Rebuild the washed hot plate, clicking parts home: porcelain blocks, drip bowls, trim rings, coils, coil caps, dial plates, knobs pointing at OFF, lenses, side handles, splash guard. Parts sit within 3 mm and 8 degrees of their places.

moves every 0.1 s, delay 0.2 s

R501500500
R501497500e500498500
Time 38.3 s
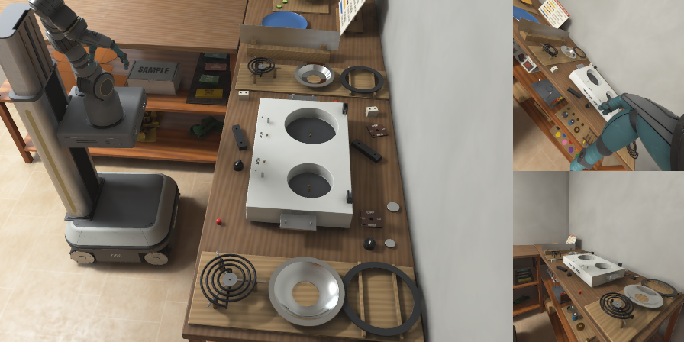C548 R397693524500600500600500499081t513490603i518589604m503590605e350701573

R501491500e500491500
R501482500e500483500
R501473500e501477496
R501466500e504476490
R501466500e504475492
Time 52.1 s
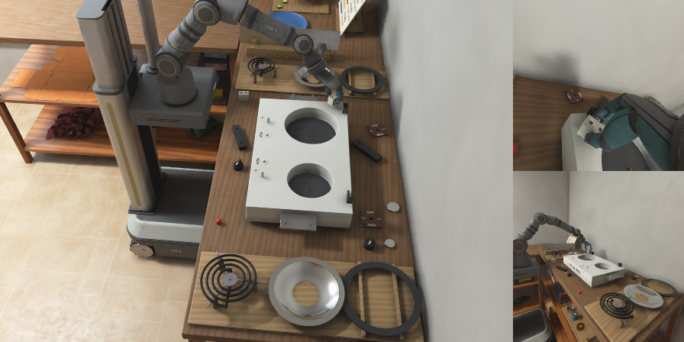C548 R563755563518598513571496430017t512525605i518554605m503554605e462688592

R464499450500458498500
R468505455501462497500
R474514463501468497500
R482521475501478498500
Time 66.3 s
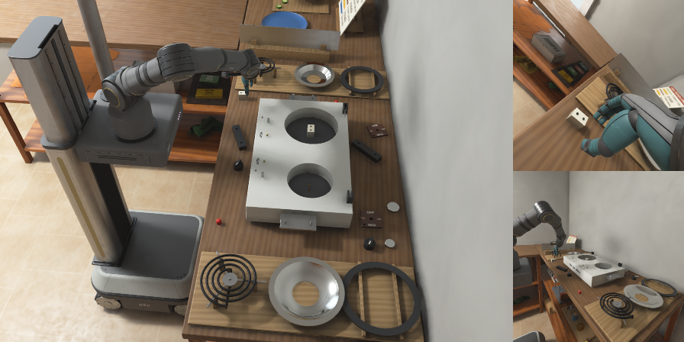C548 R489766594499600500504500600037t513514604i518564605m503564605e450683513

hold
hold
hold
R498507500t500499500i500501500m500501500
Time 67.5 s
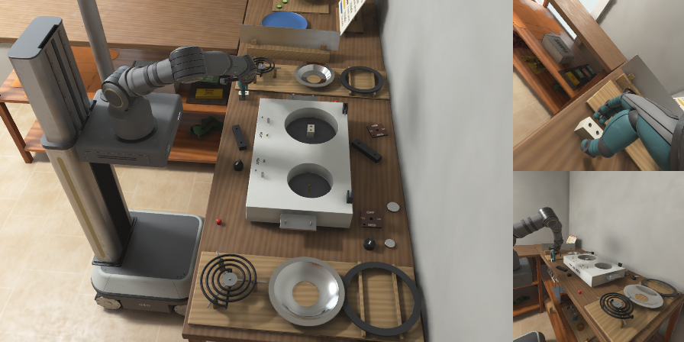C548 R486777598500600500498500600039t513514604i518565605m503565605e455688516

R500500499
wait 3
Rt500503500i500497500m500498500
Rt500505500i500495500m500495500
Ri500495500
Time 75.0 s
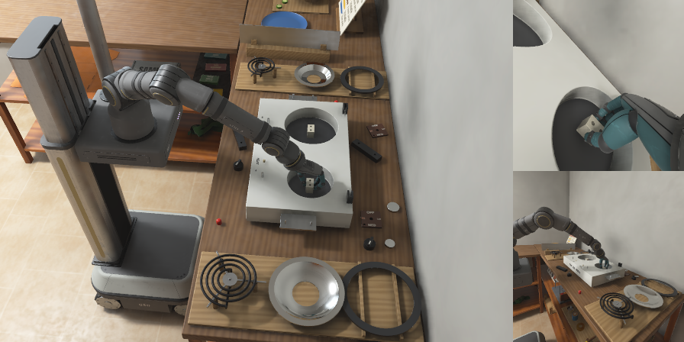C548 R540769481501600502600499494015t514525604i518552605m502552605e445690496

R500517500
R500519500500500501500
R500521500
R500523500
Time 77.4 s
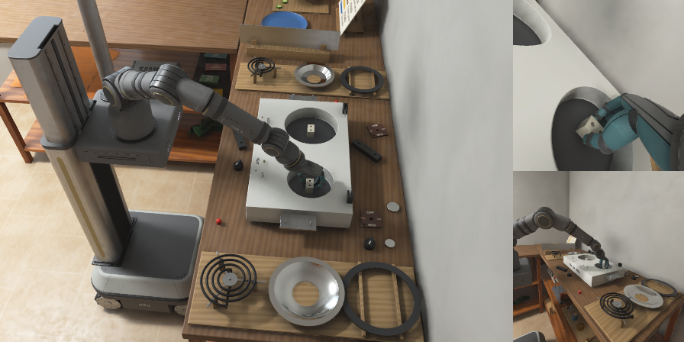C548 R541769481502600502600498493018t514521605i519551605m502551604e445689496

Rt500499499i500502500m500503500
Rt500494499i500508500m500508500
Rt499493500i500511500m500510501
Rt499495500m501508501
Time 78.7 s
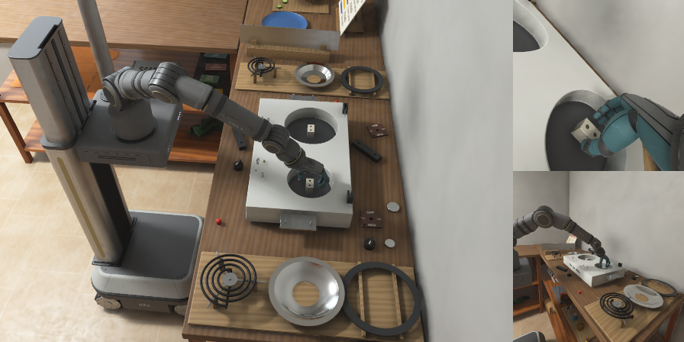C548 R540763479502600502600498492038t513514604i517565606m503564605e443687497

R485482436497538493500
R482492424496546491500
R481496417494549490500
R480498413492550490500
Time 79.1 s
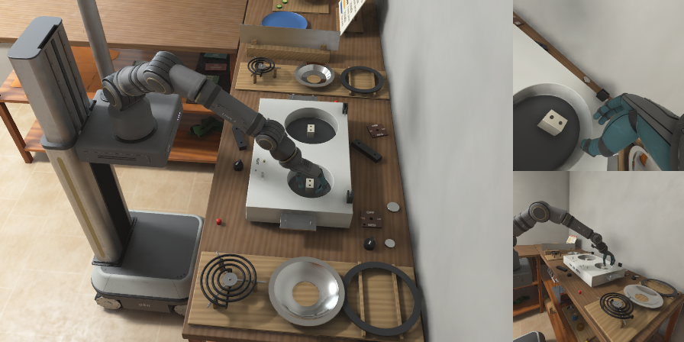C548 R537756462508600498591492460037t513514604i518564606m503564605e442681501

R481499415490550491500
R483501422488550493500
R487506432488545494500
R491515443489535496500
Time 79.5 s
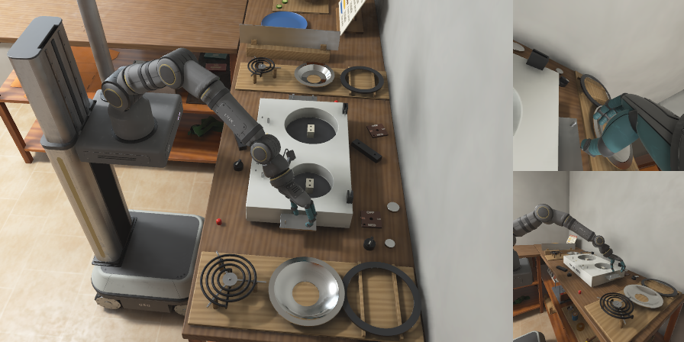C548 R530757435512598485557481420037t513514604i518564606m503564605e452688510

R494524457492523498500
R496529472
R497526485
R498517494
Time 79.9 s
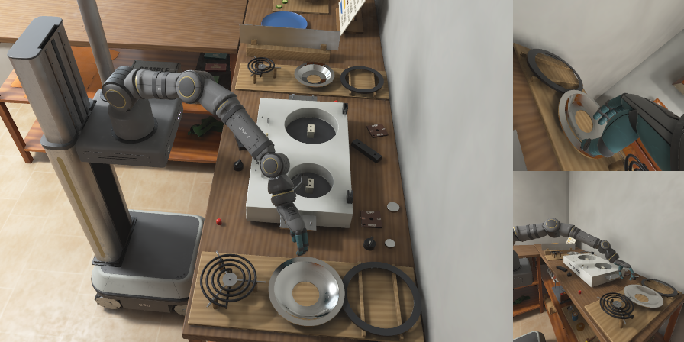C548 R528761420508596474530472409037t513514604i518564606m503564605e459701510

hold
hold
hold
hold
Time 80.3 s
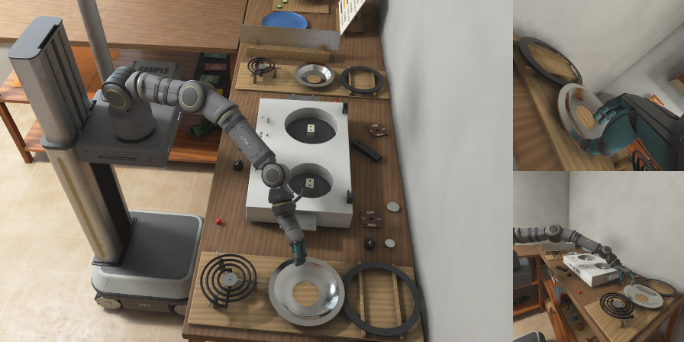C548 R527767418508596472527471408037t513514604i518564606m503564605e460708507

R500500500
R500503499500500499500t500499500i500501500m500501500
R500510499
R500515498
R500519499
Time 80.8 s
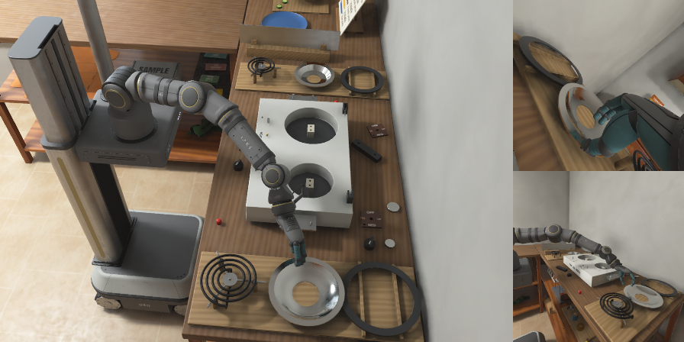C548 R527768418508596472527471408038t513514604i518565606m503565605e460709507

R500519499
R500518500
R500515500
R500510500
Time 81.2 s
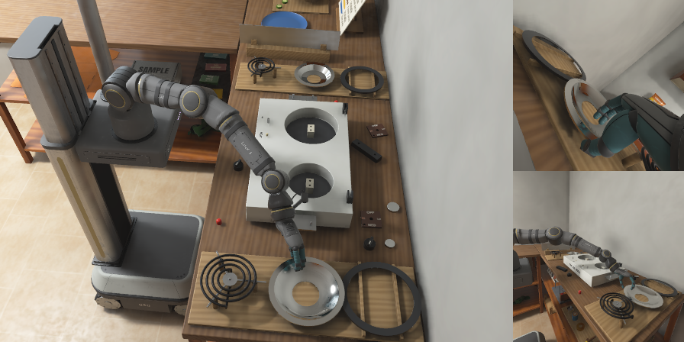C548 R527774417508596472527471408039t513514604i518565606m503565605e460713506

hold
hold
hold
Rt500502500i500497500m500498500
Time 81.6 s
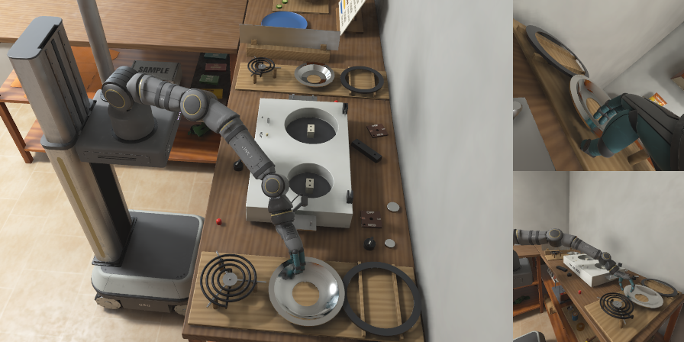C548 R527776417508596472527471408039t513514604i518565606m503565605e460715506

Rt500505500i500494500m500495500
hold
Rt500505500i500494500m500495500
Rt500504500i500494500m500495500
Rt500504500i500494500m500495500
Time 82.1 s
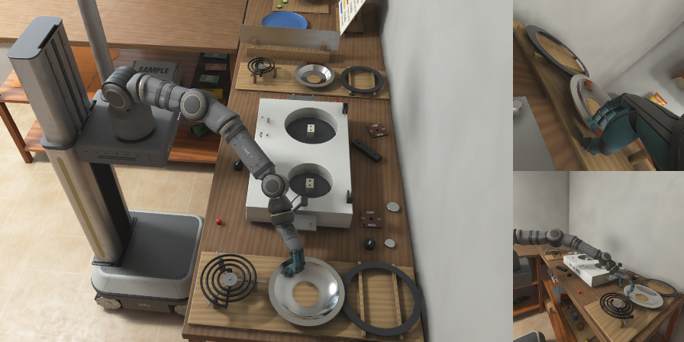C548 R527776417508596472527471408029t513518604i518559606m503560605e460715506

Rt500504500i500494500m500495500
Rt500504500m500495500
Rt500504500i500500499m500495500
Rt500504500m500495500
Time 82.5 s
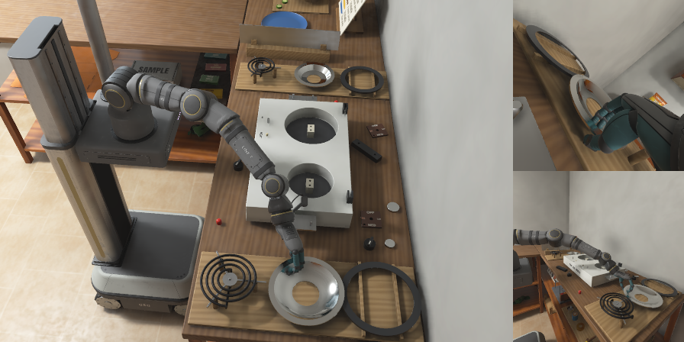C548 R527776417508596472527471408019t513522605i518553606m503554605e460715506

Rt500501500i500499500m500499500
Rt501511497i500491498m500496498
Rt502523491i499483494m501492496
Rt503532485i499478490m501488494
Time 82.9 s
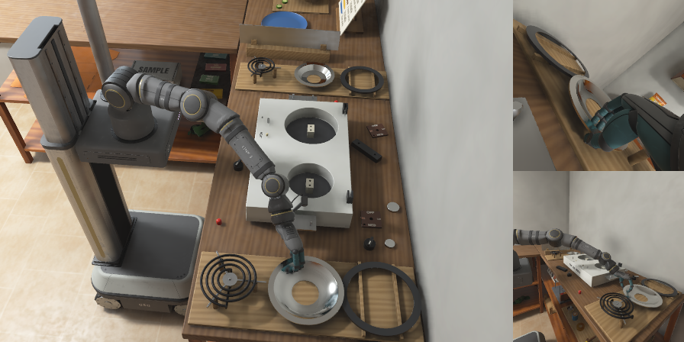C548 R527776417508596472527471408016t513524605i518552605m503553606e460715506

R500499500t503530486i499480491
R500495500t503527487
R500489499t503526488i500480491m500488495
R500483498
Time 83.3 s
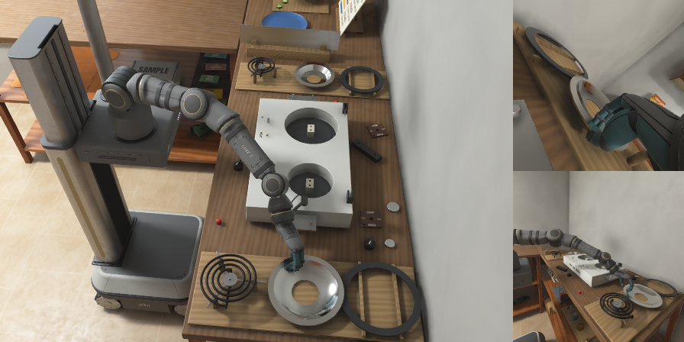C548 R527775417509595471527469409010t513529603i516550605m504552605e460715507

R500479497501501500500
R500473496497501499500t503522490i499479490
R501467494492500497500
R501462494488500496500t502517492m501489495
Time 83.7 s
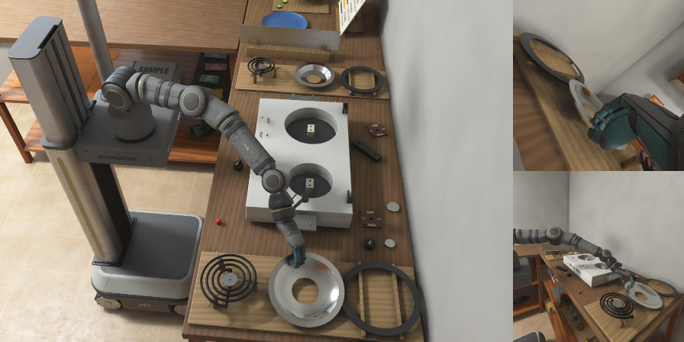C548 R528769416509595469527468409003t514534601i518549605m503550605e460711507

R501457495485500496500
R501452497483500495500t502518492i499480490m500490496
R500446500483500495500
R500440505487500496500
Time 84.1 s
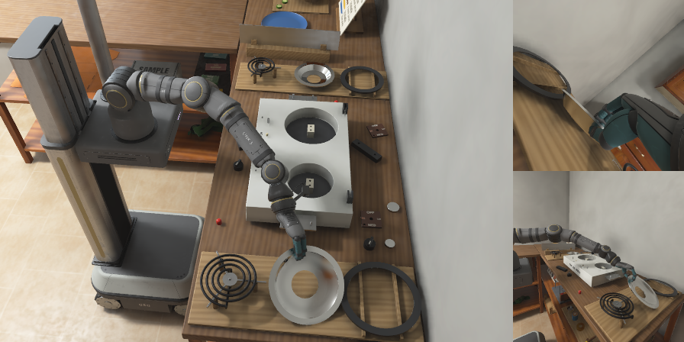C548 R528756414513589456525454415000t514536601i517546604m504547604e462708513

R500436510t501517492i499479489m501490494
R501438521
R502443532498500499500
R503453541499496500500
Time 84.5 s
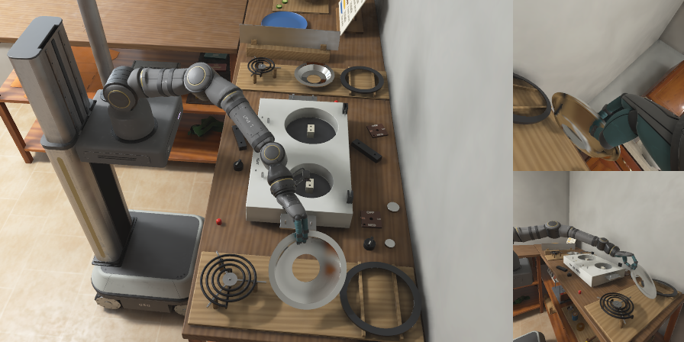C548 R528738416516583447523444420000t514537601i517546605m502546605e462701521

R503462546499491500500
R502472545500484500500t501516493i499478488
R502480544500478500500
R502486544500474500500
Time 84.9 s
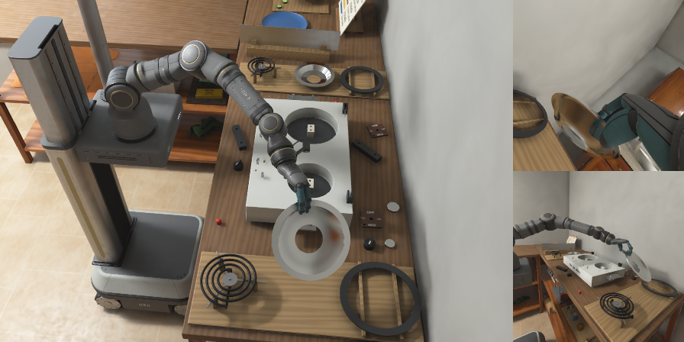C548 R529725428519582447527443422000t514537601i517546605m502546605e460693529

R502489546500472500500
R502491549500471500500
R503492552500470500500
R503493555500470500500
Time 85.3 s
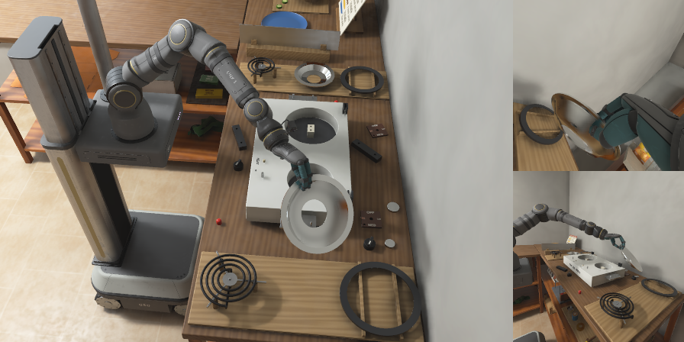C548 R531720444534582455550443434000t513537601i517546605m502546605e449677538

R504494558500470500500e463469496
R506496561500470500500e466474495
R508497563500470500500t500515493i499478487m502490494e470479493
R511498564501470500500e476484491
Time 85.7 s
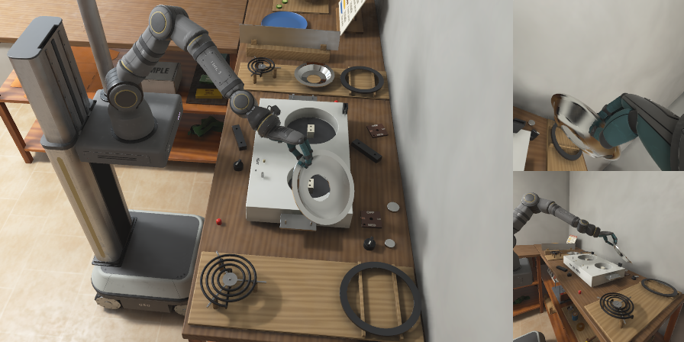C548 R532719459545582466566443451000t513536601i517546605m502546605e441669538

R514498564501470500500
R515499564501470500500
R514499564500470500500
R512499565500470500500
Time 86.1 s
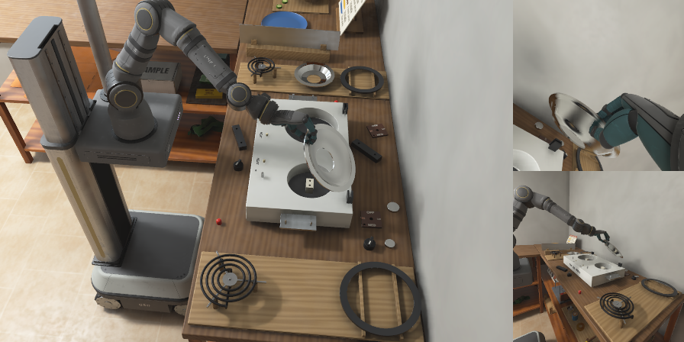C548 R536718479554582482578443474000t513536601i518546605m503547605e433664536

R509499566500471500500
R505499567500471500500
R501500567501471500500
R497502565501471500500
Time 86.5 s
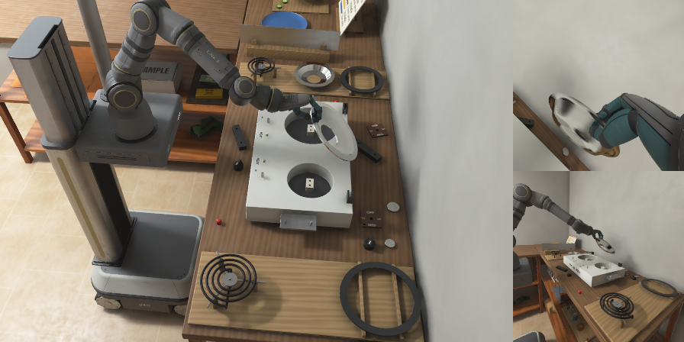C548 R540718500557582499582443500000t513536601i518546605m503547605e430662535

R494504562501471500500e504503505
R495508555500472500500t500514494i498478487m501489493
R498512549500473500500
R501519541500480500500
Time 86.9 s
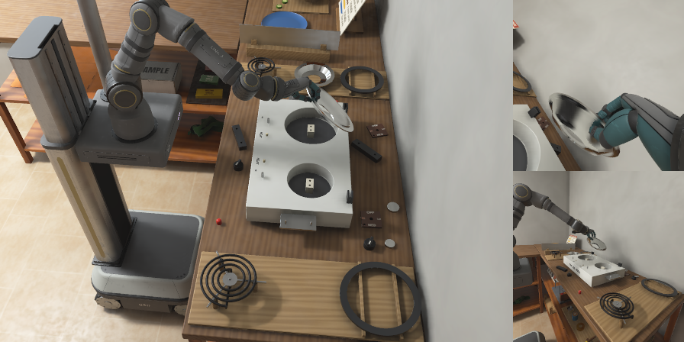C548 R539719524553582519578443528000t513536601i518546605m503547605e431663536

R502524534
R502526524
R501524515
R500517506
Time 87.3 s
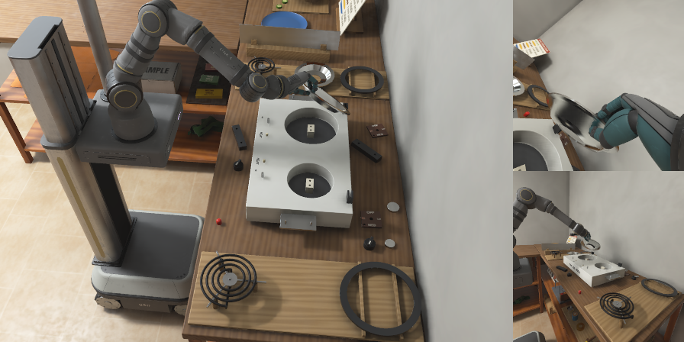C548 R539726536549583527572444541000t513536601i518545604m504547605e435665538

R500510502
hold
hold
hold
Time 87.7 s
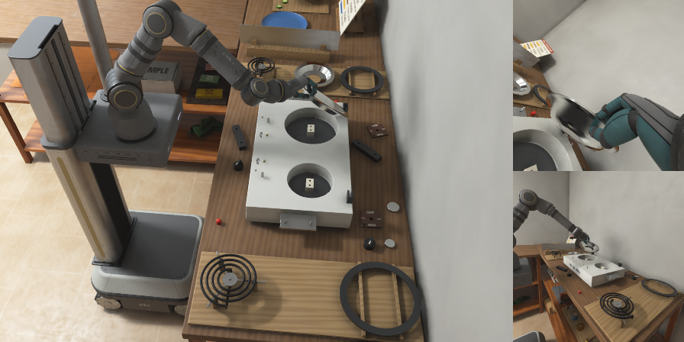C548 R539730538549583528572444541000t513536601i518545604m504547605e437667538

hold
hold
R500499499
hold
R500499498
